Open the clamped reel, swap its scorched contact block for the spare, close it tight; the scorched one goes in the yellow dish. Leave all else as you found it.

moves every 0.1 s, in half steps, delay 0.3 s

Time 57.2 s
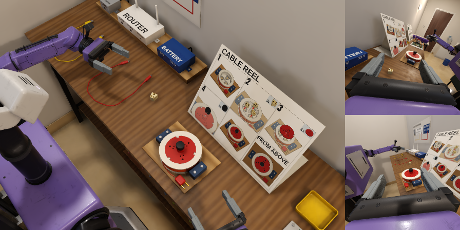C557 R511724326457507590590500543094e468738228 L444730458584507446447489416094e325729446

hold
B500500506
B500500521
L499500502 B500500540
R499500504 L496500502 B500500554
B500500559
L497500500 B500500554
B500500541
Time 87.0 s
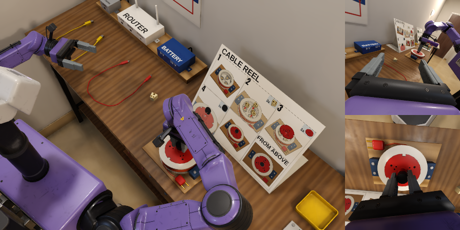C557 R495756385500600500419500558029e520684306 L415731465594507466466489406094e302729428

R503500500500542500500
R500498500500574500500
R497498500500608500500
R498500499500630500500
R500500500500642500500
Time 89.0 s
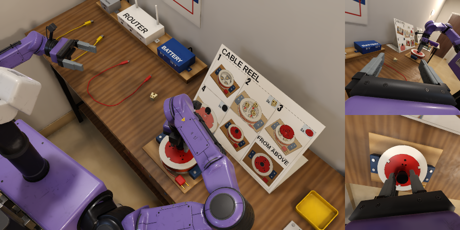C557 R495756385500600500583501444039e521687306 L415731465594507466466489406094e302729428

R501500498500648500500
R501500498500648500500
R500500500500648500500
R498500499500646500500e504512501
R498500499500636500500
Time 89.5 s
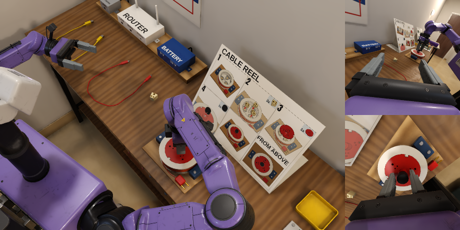C557 R495756385500600500493500400039e521688306 L415731465594507466466489406094e302729428

R500500500500618500500
R500500500499580502500
R500500500499544502461
R500500500500514500500
R502500501500494500500
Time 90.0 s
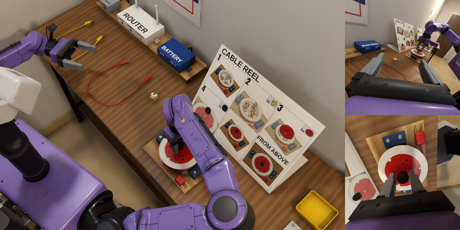C557 R495756385500600500415500447039e522690306 L415731465594507466466489406094e302729428

R502500501500462500500
R502500501500428500500
R502500501500392500500
R502500501500370500500
R502500501500358500500
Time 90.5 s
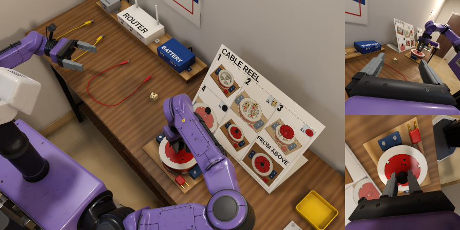C557 R495756385500600500414500449029e522690306 L415730465594507466466489406094e302729428

R500500500500352500500
R500500500502352501500
R500500500502352501500
R500500500502352501500
R500500500500350500500
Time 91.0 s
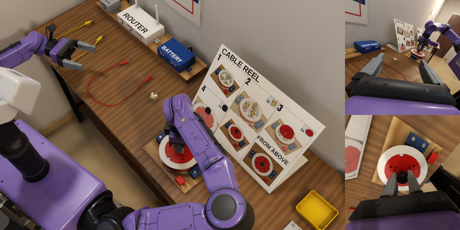C557 R495756385500600500489500401029e522689306 L415731465594507466466489406094e302729428

R501500498500350500500
R501500498502352501500
R501500498502352501500
R501500498502352501500
R501500498502352501500
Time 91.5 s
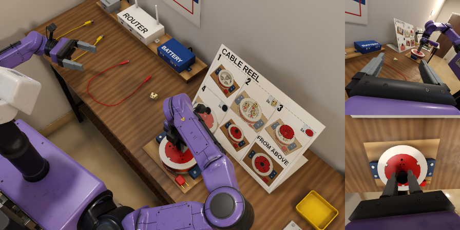C557 R495756385500600500580500441029e521687306 L415731466594507466466489406094e302729428

R501500498502352501500
R501500498500352500500
R501500498500352500500
R503500500500352500500
R503500500500352500500
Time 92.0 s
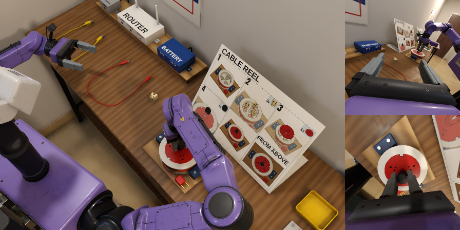C557 R495756385500600500592500539029e520686306 L415731466594507466466489406094e302729428

R503500500500350500500
R503500500500350500500
R503500500500350500500
R503500500500354500500
R503500500500364500500
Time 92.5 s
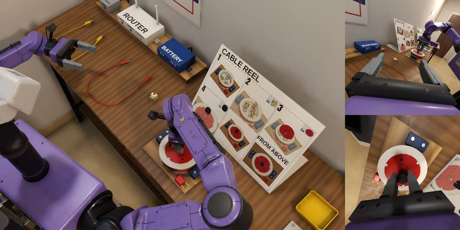C557 R495756385500600501513499599029e520685306 L415731465594507466466489406094e302729428

R503500500498382499500
R503496500498418499500
R503494500
hold
hold
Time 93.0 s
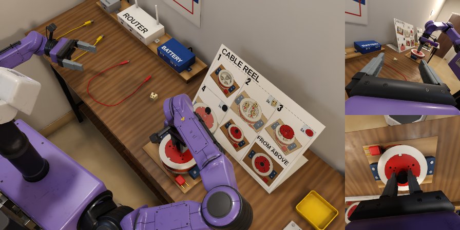C557 R495756385499600500426500568029e520685306 L415731465594507466466489406094e302729428

hold
hold
R501476498501502498500 L522496487
R507456492501512498500 L546492474497500500493
R526454470500544500500 L580488453494498500500
R547472443500580500500 L604486434492498501495
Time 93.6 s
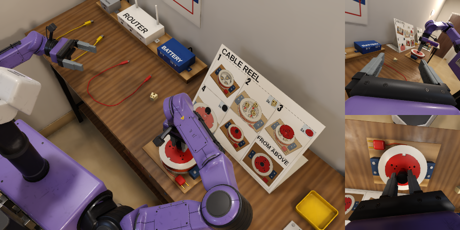C557 R495755385500600499419500558029e519684306 L415731466594507466466489406094e302729428

R564490423499610502500 L622492420490496502500e546394551
R570500413500624500500 L631500410492494506495
R573506410500628500500 L632508403494492510500
R570506410498630499500 L630514399495490512496
R570508410497630500500 L626516395497490516500
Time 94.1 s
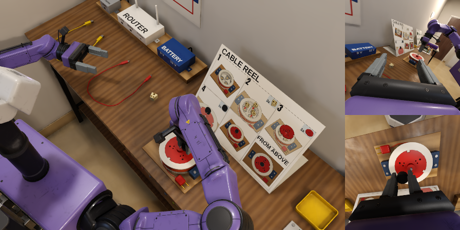C557 R501749378500600500443500582029e519685296 L430728456594505466467486407082e306716434

R569512411497630500500e491606416 L623520392501488520494
R566538417497620500500 L620524389506486524500
R559568426497606500500 L617528387510486528495
R540598448497574500500 L608532385515484532500
R522612471498542499500 L601534381520484535493e657498533
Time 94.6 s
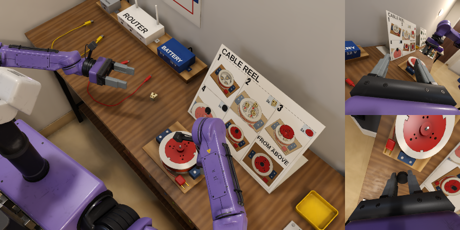C557 R516750360500600501530499595029e518701276 L457730437595513471474480405067e324701445

R508600488 L593538377523482541500e681458508
R501574496 L583540374524480545494e697420477
R498544499 L567544368524482552500e697394443
L548546365522484557497e687390413
R500508500 L534552378518488553500
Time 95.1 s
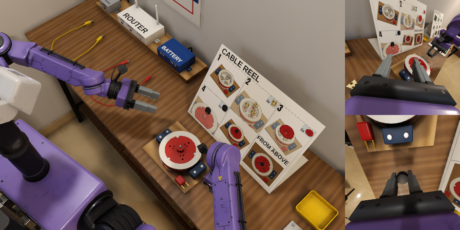C557 R524767350499600500572500570029e515719267 L479737414592537484488486402055e352701453

L528558400513492543500
L531558437508496528500
L536556468
L536550489
L533544499
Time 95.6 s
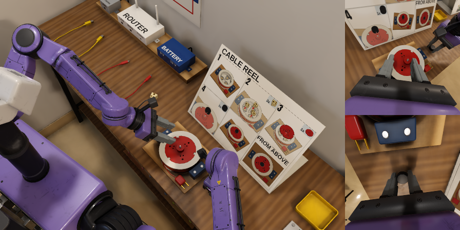C557 R524772350500600500572500569029e515720266 L490747389574568499501498400046e388683440

L523530501
hold
hold
hold
hold
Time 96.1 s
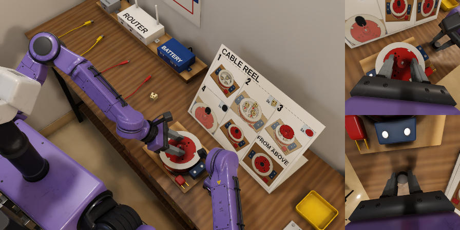C557 R524772350500600500572500569029e515720266 L497757385569572501501500400046e399686434

hold
hold
R500502500500500500517 L501504498
L501506498
L501508498
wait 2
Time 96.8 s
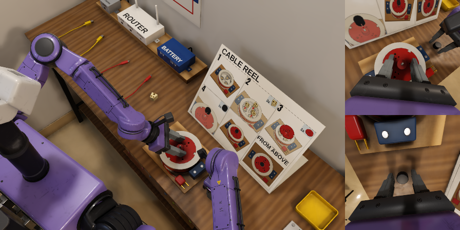C557 R524773350500600500572500569046e515720266 L497758385569572501501500400046e399687434

hold
L500500500500500500460
L500500500500500500460
L500500500500500500472
hold
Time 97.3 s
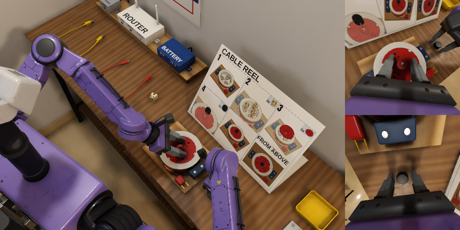C557 R524773350500600500572500569046e515720266 L497759384569572501501500400043e400687434

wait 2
R500474500 L500482500
R499444502 L500464500
R497408503500502500500 L500440500
R489388509500508500497 L495426506
R468390531499528502500 L471430530500494503500
R443406557499548502500 L443442559500488503500
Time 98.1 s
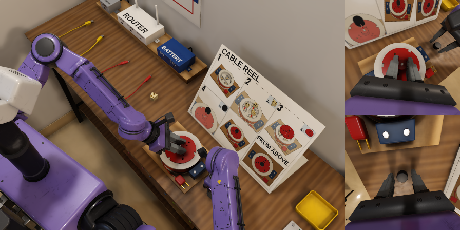C557 R524769350500600500572500569046e515720266 L498757384569572501501500400025e399687434

R415440583499570502496 L416460588499480504500
R397470601500586500492 L400472604499476504500
R389492607500592500500 L392478610499474504500
R393502606502590501500 L390482611499474504500
R410506586502574501500 L389482613499474504500e363496524
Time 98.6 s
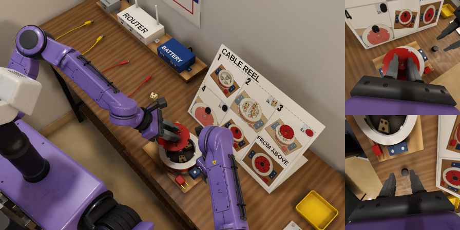C557 R517750357500600500585500552039e518704274 L491744392568573504507500400025e388680437

R430506566503556503500 L390482614500472503500
R456504539503534503500 L389482613500472503500
R479502519503518503497 L390482611500472503500
R495502506502506501497 L390482611502472501500
R499502502 L389482613502472501500
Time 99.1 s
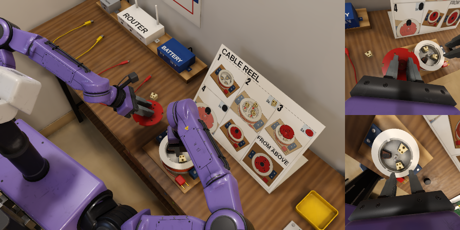C557 R497749376501600499600499498035e520687296 L469740414565574516524499403025e361679444

L389482613502472501500
L389482613500474500500
L389482613501474498500
L392482613503474497500
L400482604504474498500
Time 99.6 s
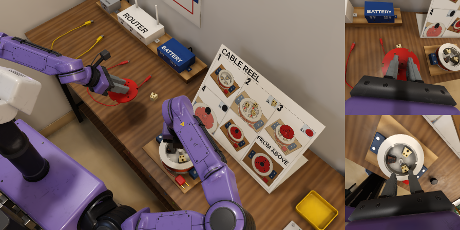C557 R494749378500600500600500491032e520687299 L447736437561574528542500409025e332686444

L410486591501478498500
L433488569501482498500
L454494547
L475496526502492501500
L490500512502496501500
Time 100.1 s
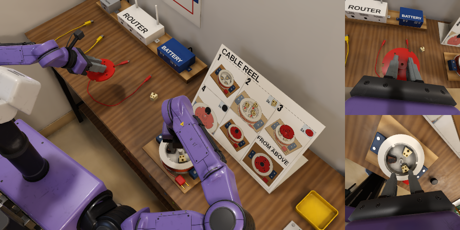C557 R494749378500600500600500491032e520687299 L424732460556573539558499418025e309706436

hold
hold
hold
R496502507500468500500
R493506515500432500500
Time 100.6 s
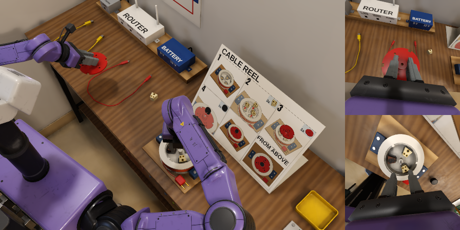C557 R494749378500600500600500491032e520687299 L420731465555572542561500421025e308709435

R489510522500400500500
R486510525500386500500
R485512527502380501500
R485514527502378501500
R485522527502382501500 L500498500
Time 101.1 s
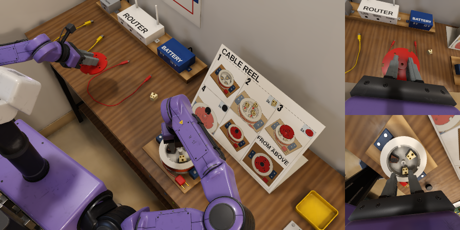C557 R494750380500600500598500520032e520686301 L420731465555572542561500421025e308709435

R488532524500392500500
R490550515500424500500
R495562509
R497562503
R500554500
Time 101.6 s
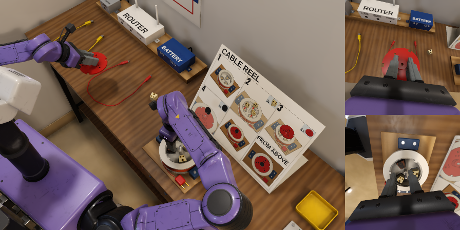C557 R490754386500600500552500586032e520685308 L420731465555572542561500421025e308709435

R500536500
hold
hold
R500502500500500500468
hold
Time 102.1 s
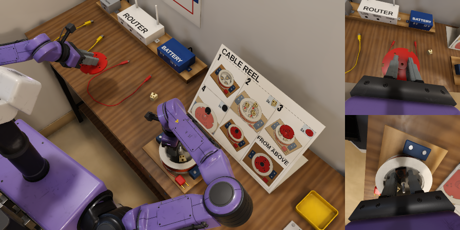C557 R490765387500600500536500593032e521688312 L420731465555572542561500421025e308709435

hold
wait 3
R500486500
R500466500
R500436500
R505416497501502498500
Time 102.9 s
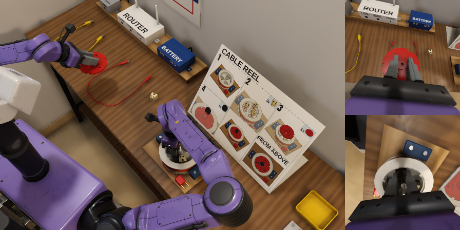C557 R490766387500600500536500593022e521688312 L420731465555572542561500421025e308709435

R530416484502518494500
R561430466504538490500e495494435
R600456449507562485500e502516412
R629478434510578482500
R645492424513588479500
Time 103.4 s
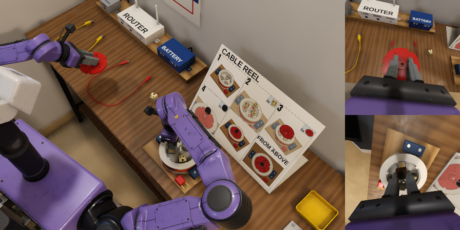C557 R491754386501600501538499593022e520684308 L420731465555572542561500421025e308709435

R650498421516592479500
R652500420518594479500
R652500420521594479500
R652500420524594481500
R653500421527592481500
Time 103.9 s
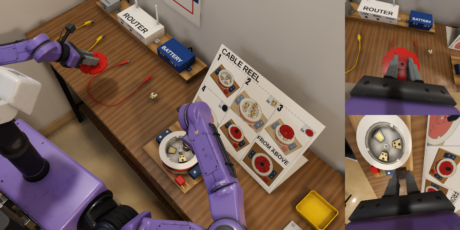C557 R515748374513599505577487562022e520691288 L420731465555572542561500421025e308709435

R653502421531592482500
R654502419534590482500
R653502418538590483500
R653500418540588484500
R653498418543588484500e483552477
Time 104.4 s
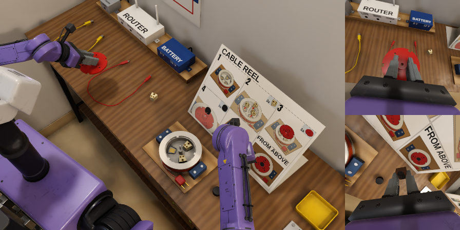C557 R546748358529595509596470500022e517708271 L420731465555572542561500421025e308709435

R654498419546586484500
R652502420547584485500
R645510422549578487500
R616534436542562489500e491522492
R582560454531542492500
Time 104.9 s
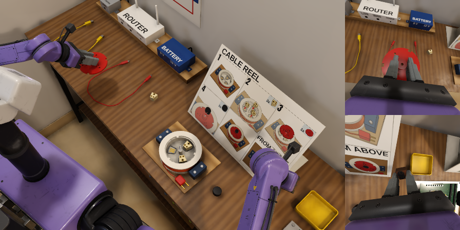C557 R577747343545588513573472437022e514723265 L420731465555572542561500421025e308709435

R545574476518524494500
R520572489
R508548497
R501526498
hold
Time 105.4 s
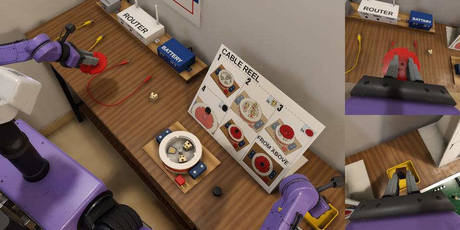C557 R599755331556582515540489409022e512727263 L420731465555572542561500421025e308709435

hold
hold
R500520503
R500538503
R500550503
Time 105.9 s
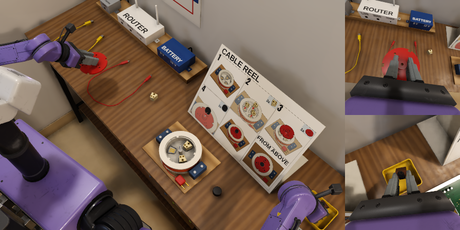C557 R599761331557581515538490408022e511729262 L420731465555572542561500421025e308709435

R500546500
R500532500
hold
R500506500
R500502500500500500513
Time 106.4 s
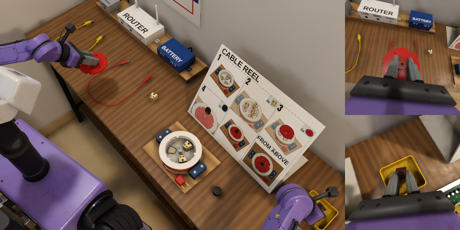C557 R600768331557581515538490408022e511730262 L420731465555572542561500421025e308709435

hold
hold
L500500500
hold
hold
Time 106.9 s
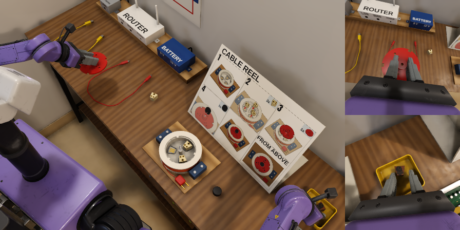C557 R600769331557581515538491408035e510730262 L420731465555572542561500421025e308709435

R501478498
R500450500
R496418502
R486400507497498500500
R463396518496496502500
R438402531495494506500
R406422548492492509500
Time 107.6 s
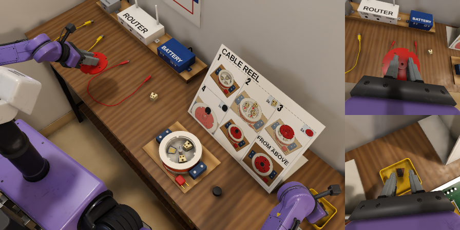C557 R599761331557581515538491408035e511729262 L420731465555572542561500421025e308709435

R382444559490490512500
R363462567488490514500
R355472570488488514503
R352476573488488514500
R352478573490486515500
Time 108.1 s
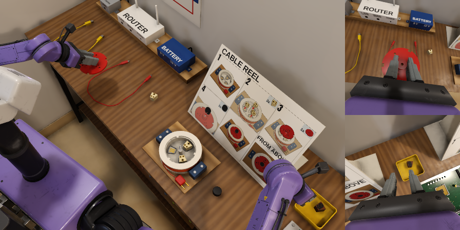C557 R584745339553584514543488411035e512725263 L420731465555572542561500421025e308709435

R352478576488486516500
R354480580488486516500
R356484584488486516500
R360488588490486515500
R363492593491486516500
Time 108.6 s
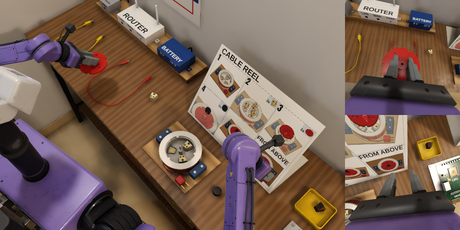C557 R554739354544589512552485416038e516716267 L420731465555572542561500421025e308709435

R365496598491486516503
R369498606490484518500
R372502611491484519500
R378506616491484519500
R382510620493484518500
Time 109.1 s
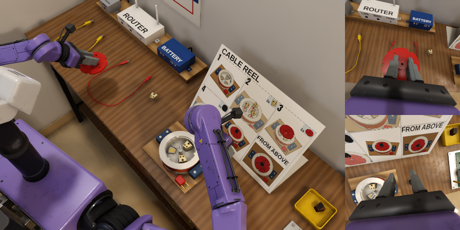C557 R527737372534594508561485422041e520695282 L420731465555572542561500421025e308709435

R387514624494484519500
R391518628496484517500
R399522632496484517500e469504648
R403524636496484517500
R408526637496484517500
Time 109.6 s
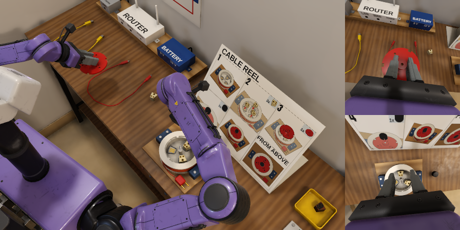C557 R503738396522597504571487430041e518682311 L420731465555572542561500421025e308709435

R411528640496484517503
R414530639497484519500
R415534638498484517500
R424544625500484516500
R434558607499486513500
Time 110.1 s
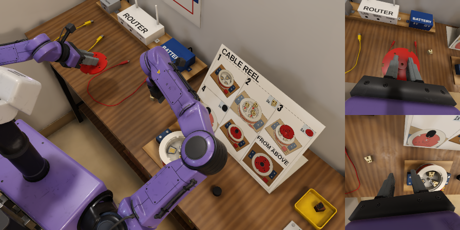C557 R484743423511599501579492439044e510684341 L420731465555572542561500421025e308709435

R453572578
R470582550500494506500
R485580527
R494570513
R498546506
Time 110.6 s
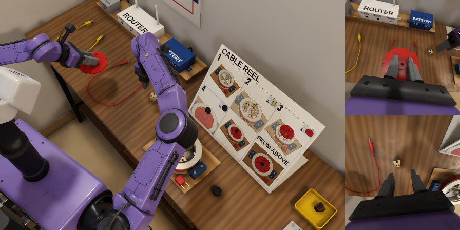C557 R470754445501600499585499447044e494693363 L420731465555572542561500421025e308709435

hold
R500508500
hold
hold
hold
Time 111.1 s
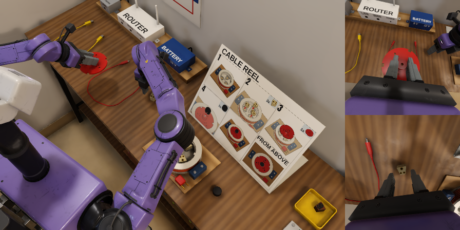C557 R469764447500600500585500448044e492701367 L420731465555572542561500421025e308709435

R500514500
R498528499
R500536497
R500536497
R501524498
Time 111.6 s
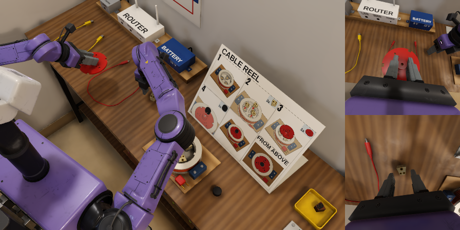C557 R469766447500600500585500448044e492701367 L420731465555572542561500421025e308709435

R500514500
R500506500
hold
hold
R500500500500500500460
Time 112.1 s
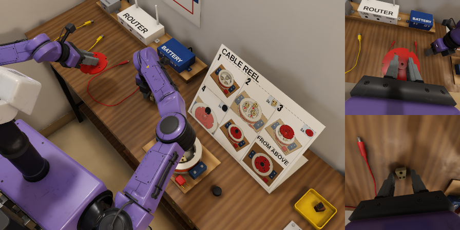C557 R469771447500600500585500448044e493704367 L420731465555572542561500421025e308709435

R500500500500500500460
R500500500500500500470
hold
hold
hold
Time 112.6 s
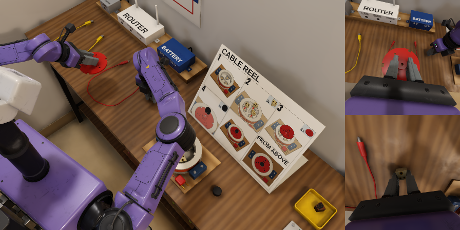C557 R469771447500600500585500448023e493704367 L420731465555572542561500421025e308709435

R500476500
R500448500
R500412497502498501500
R502392489500492500500
R511392462502470501500
R525406429499442502500
R538438395500414503500
R543468371500394503500
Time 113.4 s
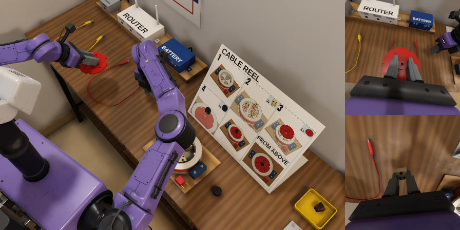C557 R469760447500600500586500449023e493698366 L420731465555572542561500421025e308709435

R547488358500384503500
R548498353500378503500
R549500352502378501500
R549502352502376501500
R549502352502378501500
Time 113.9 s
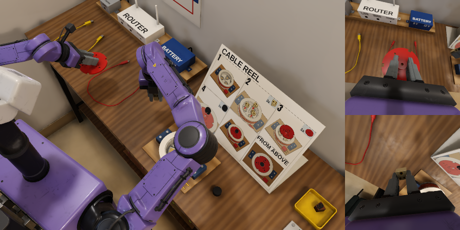C557 R476748427499600502600501503023e507689348 L420731465555572542561500421025e308709435

R547506358502382501500
R537522384502402501500
R526542414500428500500
R513556451498458499500
R507558477
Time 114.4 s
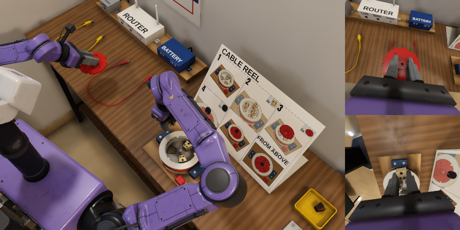C557 R486748398497600503564500577023e520689319 L420731465555572542561500421025e308709435

R502542491
hold
hold
R498502499
hold
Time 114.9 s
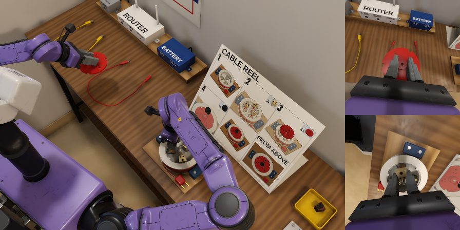C557 R490757387497600501536500593023e523693309 L420731465555572542561500421025e308709435

hold
R499508502500500503500
R499514502
R499524502502500504500
R500528500
R498528499
